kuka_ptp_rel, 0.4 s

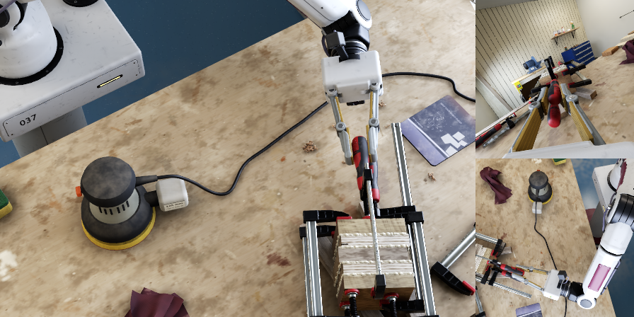R joints -56 61 76 87 -88 149, 608 368 97, 86 -52 1, -50 -84 -21, 24. Camera 1081 -142 1160, -45 27 -85, 53 85 -1

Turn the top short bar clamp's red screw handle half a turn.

PTP_REL {A1 0.04, A2 -0.34, A3 0.40, A4 0.19, A5 0.40, A6 10.94}
GRIP(1.0)
